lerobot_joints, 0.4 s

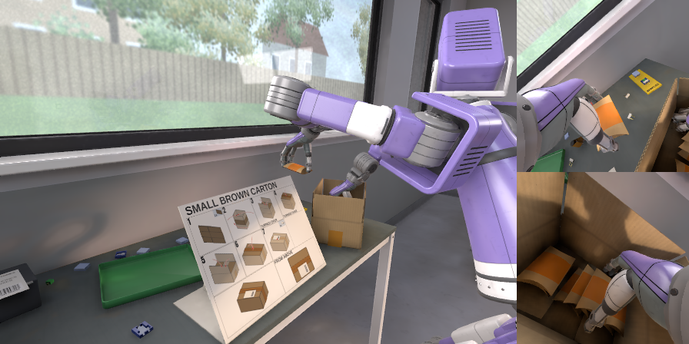R joints 122 32 -122 106 58 -37 54, 492 -42 70, -12 -5 -99, 78 62 -13, 96, tips 15 -12 123, 21 106 124, 4 106 125, -12 107 122. L joints 139 43 -108 113 66 -73 82, 551 136 267, 0 0 -100, -99 -13 0, 84, tips 15 1 125, 21 -98 125, 4 -98 125, -12 -99 122. Torso joints 407. Base. Camera -263 809 477, 83 -51 -22, -52 -85 2
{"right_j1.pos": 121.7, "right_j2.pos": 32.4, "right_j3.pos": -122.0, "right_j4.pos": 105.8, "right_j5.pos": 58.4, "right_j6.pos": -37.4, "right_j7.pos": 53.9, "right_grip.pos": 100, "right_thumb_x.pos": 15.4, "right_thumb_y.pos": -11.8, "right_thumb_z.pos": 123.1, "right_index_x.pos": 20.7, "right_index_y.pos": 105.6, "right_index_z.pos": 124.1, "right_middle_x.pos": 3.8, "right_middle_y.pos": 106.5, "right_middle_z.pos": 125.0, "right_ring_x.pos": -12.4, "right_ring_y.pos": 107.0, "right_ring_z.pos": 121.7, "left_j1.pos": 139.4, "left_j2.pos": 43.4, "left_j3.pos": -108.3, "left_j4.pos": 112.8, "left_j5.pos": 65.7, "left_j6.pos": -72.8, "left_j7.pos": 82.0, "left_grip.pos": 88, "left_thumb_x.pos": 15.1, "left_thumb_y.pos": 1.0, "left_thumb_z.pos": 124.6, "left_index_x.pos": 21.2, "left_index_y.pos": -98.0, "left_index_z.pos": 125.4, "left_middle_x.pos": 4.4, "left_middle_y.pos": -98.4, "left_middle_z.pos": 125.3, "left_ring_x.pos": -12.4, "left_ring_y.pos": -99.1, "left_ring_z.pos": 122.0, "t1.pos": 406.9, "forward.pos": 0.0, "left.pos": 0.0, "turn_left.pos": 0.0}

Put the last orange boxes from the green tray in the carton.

{"right_j1.pos": 125.4, "right_j2.pos": 32.5, "right_j3.pos": -122.7, "right_j4.pos": 107.5, "right_j5.pos": 61.6, "right_j6.pos": -37.7, "right_j7.pos": 53.5, "right_grip.pos": 100, "right_thumb_x.pos": 15.4, "right_thumb_y.pos": -11.7, "right_thumb_z.pos": 123.4, "right_index_x.pos": 20.6, "right_index_y.pos": 105.0, "right_index_z.pos": 124.7, "right_middle_x.pos": 3.9, "right_middle_y.pos": 106.7, "right_middle_z.pos": 125.0, "right_ring_x.pos": -12.3, "right_ring_y.pos": 106.3, "right_ring_z.pos": 121.6, "left_j1.pos": 139.3, "left_j2.pos": 43.4, "left_j3.pos": -108.3, "left_j4.pos": 112.9, "left_j5.pos": 65.7, "left_j6.pos": -72.8, "left_j7.pos": 82.1, "left_grip.pos": 72, "left_thumb_x.pos": 15.5, "left_thumb_y.pos": -11.0, "left_thumb_z.pos": 125.6, "left_index_x.pos": 20.4, "left_index_y.pos": -91.3, "left_index_z.pos": 126.5, "left_middle_x.pos": 4.8, "left_middle_y.pos": -95.6, "left_middle_z.pos": 125.4, "left_ring_x.pos": -12.0, "left_ring_y.pos": -97.3, "left_ring_z.pos": 121.8, "t1.pos": 407.5, "forward.pos": 0.1, "left.pos": 0.2, "turn_left.pos": 0.0}
